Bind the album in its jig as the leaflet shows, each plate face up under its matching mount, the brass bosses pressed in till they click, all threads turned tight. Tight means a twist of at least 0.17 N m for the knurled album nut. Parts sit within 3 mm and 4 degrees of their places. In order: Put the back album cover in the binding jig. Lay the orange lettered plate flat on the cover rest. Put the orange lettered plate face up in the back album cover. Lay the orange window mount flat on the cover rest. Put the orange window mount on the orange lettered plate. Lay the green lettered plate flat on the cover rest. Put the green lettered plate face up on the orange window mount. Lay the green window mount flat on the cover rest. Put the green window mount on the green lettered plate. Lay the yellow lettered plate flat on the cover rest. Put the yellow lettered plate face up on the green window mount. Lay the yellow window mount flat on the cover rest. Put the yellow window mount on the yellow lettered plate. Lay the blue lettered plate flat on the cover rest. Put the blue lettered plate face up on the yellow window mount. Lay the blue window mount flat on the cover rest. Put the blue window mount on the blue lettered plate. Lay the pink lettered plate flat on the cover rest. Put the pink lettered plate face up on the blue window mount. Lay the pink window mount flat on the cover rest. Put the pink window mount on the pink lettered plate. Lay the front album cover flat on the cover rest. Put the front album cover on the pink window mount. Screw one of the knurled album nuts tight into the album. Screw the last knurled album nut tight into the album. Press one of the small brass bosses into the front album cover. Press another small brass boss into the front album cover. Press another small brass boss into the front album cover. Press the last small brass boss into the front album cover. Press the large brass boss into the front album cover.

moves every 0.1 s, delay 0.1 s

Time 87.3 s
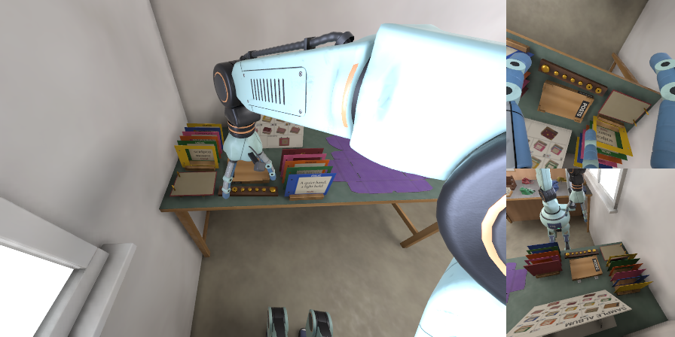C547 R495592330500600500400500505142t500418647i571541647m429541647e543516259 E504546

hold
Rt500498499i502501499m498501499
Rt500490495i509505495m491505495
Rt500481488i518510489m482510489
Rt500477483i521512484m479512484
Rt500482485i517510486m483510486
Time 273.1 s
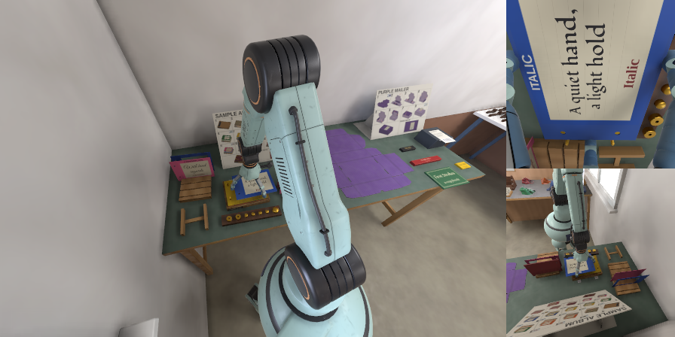C550 R497666365500600500475500403142t500411642i577544642m424544643e512529324 E457550

hold
R493500499
R486500497501500500500
R483500496501501500500
R483501495
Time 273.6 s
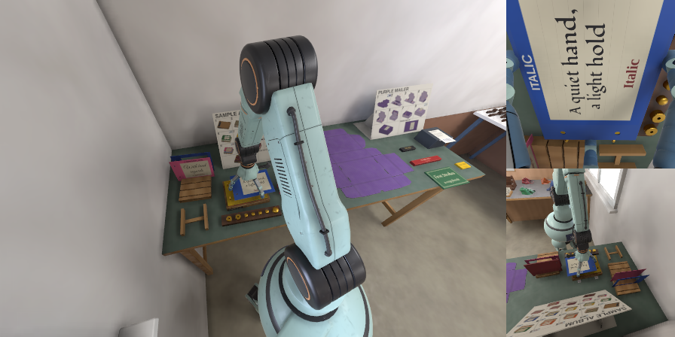C550 R493667365501600501475501403142t500411642i577544642m424544643e509530323 E457550

R484502496
R487502497501500500500
R493501498
hold
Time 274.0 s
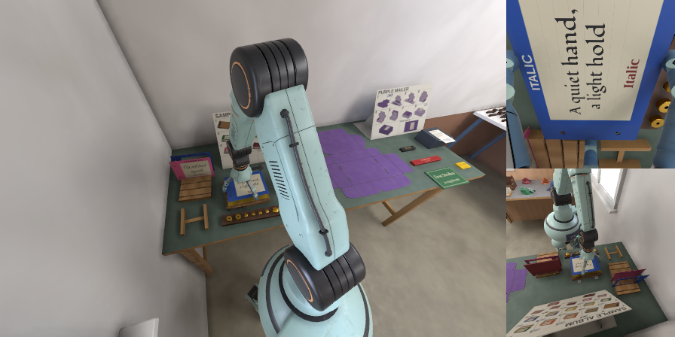C550 R487667363501600501475502403142t500411642i577544642m424544643e507530323 E457550

hold
hold
R500501500
R500503500
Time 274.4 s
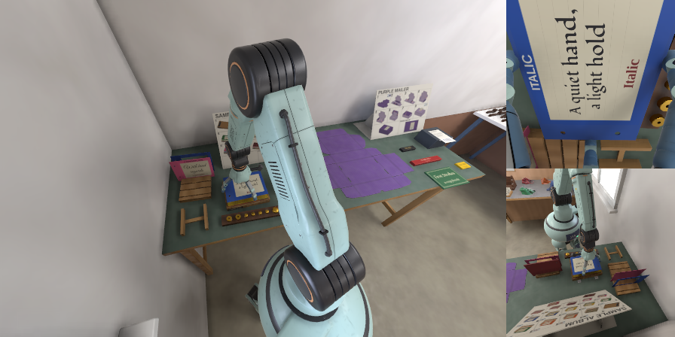C550 R487667363501600502475502403142t500411642i577544642m424544643e506530323 E457550

R500505500
R500506500
R500506500
R500505500
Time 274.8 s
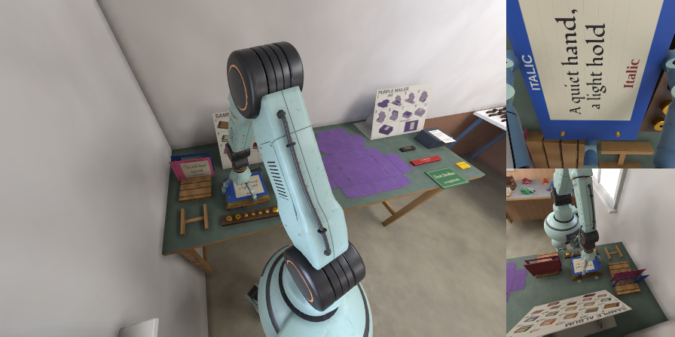C550 R487670363501600502475502403142t500411642i577544642m424544643e505532324 E457550

R500505500
R500506500
R500506500
R500505500
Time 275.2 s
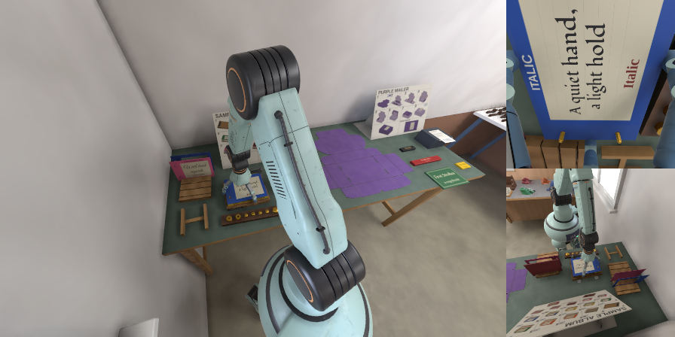C550 R487672363501600502475502403142t500411642i577544642m424544643e505533325 E457550

R500505500t501504502m501498501
R500504500
R500502500
hold
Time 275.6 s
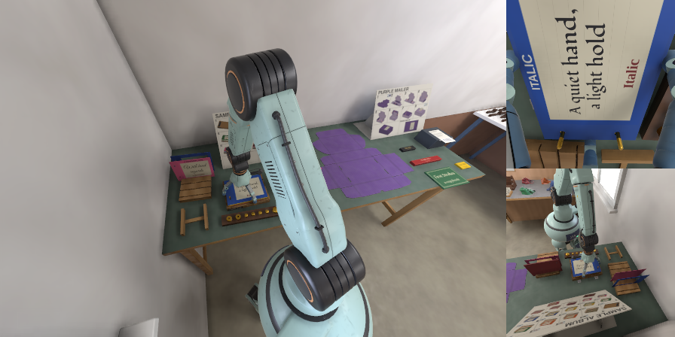C550 R487674363501600502475502403142t500411642i577545642m424544642e504534327 E457550

hold
Rt500502501i498498501m501500500
Rt500501500i500501500m500501500
Rt500498498i502501498m498501498
Rt500496497i504502497m496502497
Rt500490493i508504494m492504494
Rm493504495
Rt500495496m495504496
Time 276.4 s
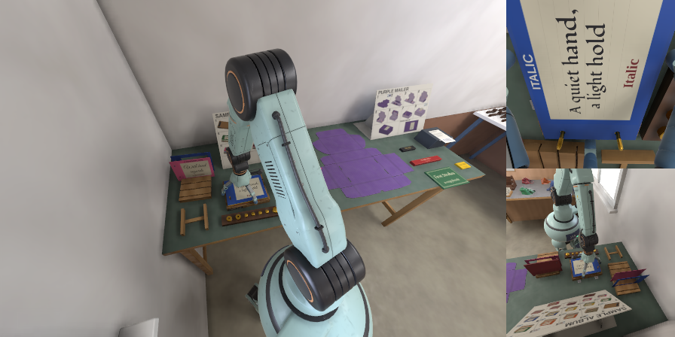C550 R487674363501600502475502403142t500402636i584548637m417547638e504534327 E457550

Rt500499499
R500493500
R500480500
R500473500m499500500
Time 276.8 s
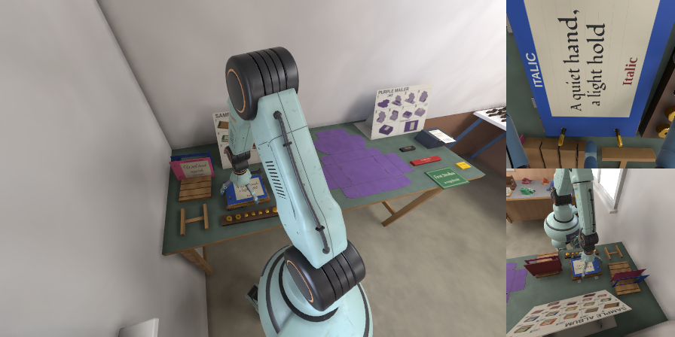C550 R487672363501600502475502403142t500401635i586549636m415549636e505534326 E457550

R500472500
R500480500
R500491500
hold
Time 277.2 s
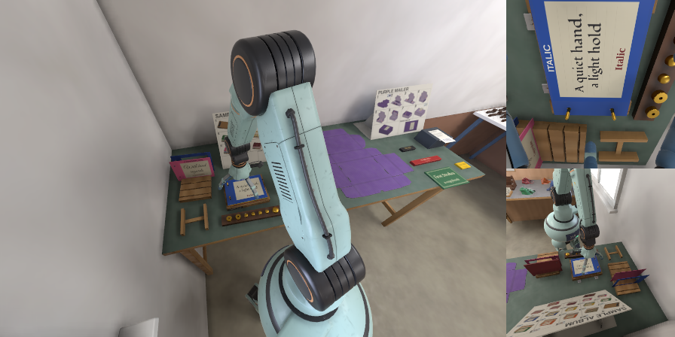C550 R487661363500600502475502403142t500401635i586549636m414549636e508527319 E457550

hold
R496492504499506500500t500504504i494497505m506497505
R490482508500514500500t500510508i489494509m511494509
R484472512500521500500t500511508i489494509m511494509
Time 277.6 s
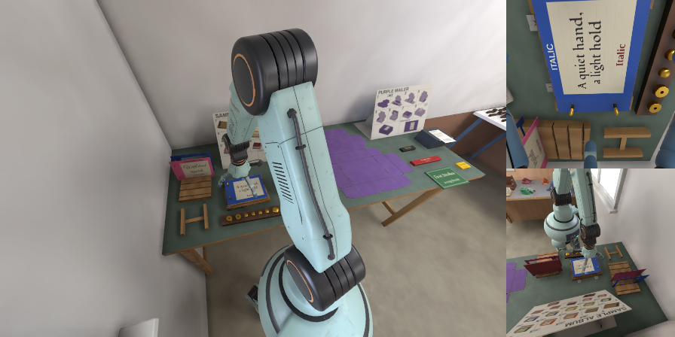C550 R485659364501600501468501405142t500403637i583548638m417548638e508527319 E457550

R480465515500527501500t500512507i488493507m512493507
R477462518500531501500t500511505i487492504m513492504
R475461519499534500500t500508503i488493502m513493502
R473462519499535500500t500506501i489493500m511494500
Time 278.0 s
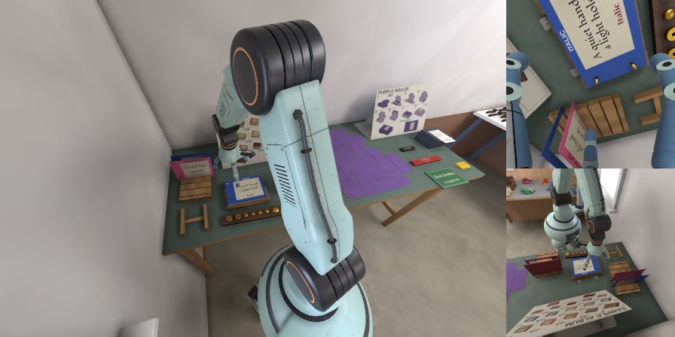C550 R475641372500600501426501432138t500420647i566538647m435538647e509524314 E457550

R471464520500537500500t500505500i490494500m509495500
R469469520500539500500t500506500i490494500m509494500
R468474520500540501500t500510500i489494500m510494500
R466479520500541501500t500510500i490494500m510494500
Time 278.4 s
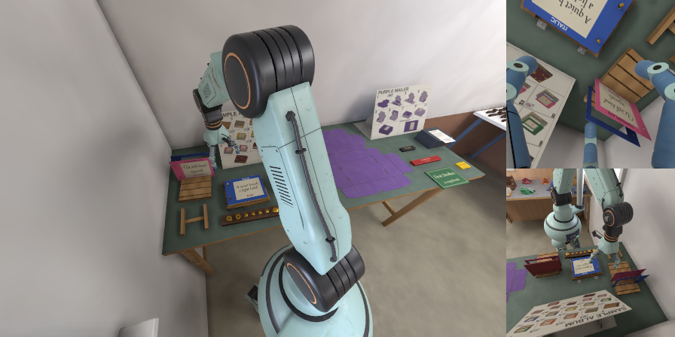C550 R461627380500600500401500485114t500428647i553531647m446531647e505526316 E457550

R466483519500541500500t500510500i490494500m510495500
R465489518500541500500t500509500i489494500m510494500
R465495517500540500500t500509500i489494500m510494500
R464501516500540500500t500509500i490494500m510494500
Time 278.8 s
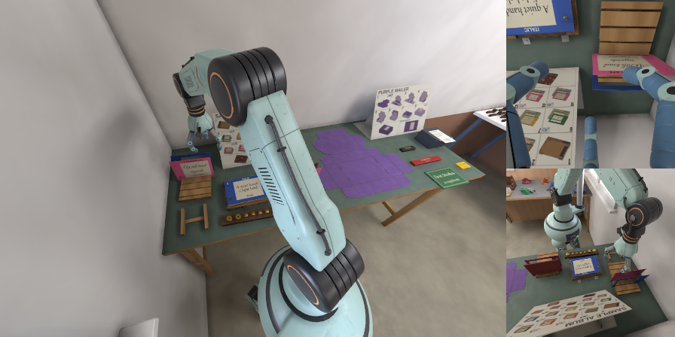C550 R446621388501600499411501546087t500441647i541523647m458524647e496536322 E457550

R464506516500541500500t500510500i490494500m510494500
R464511515500541501500t500510500i490494500m511494500
R464517514501539500500t500509500i489494500m511494500
R469523511501534500500t500511500i489494500m511494500
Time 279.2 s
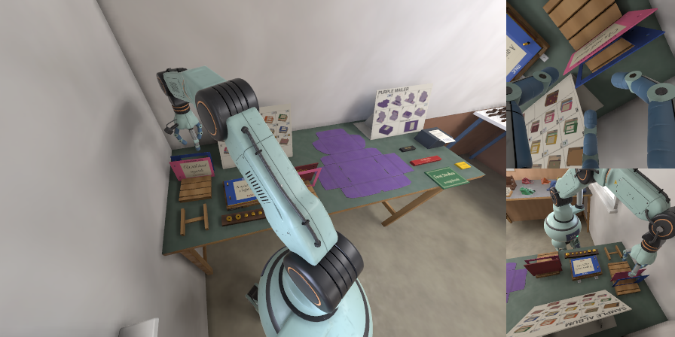C550 R432624393501600498448502585064t500451647i530517647m469518647e488547328 E457550

R474527509500528500500t500512500i490495500m510494500
R485524506500516501500t500513500i495497500m505497500
R494520503501507501500t500513500i497498500m504498500
R499511500t500513500
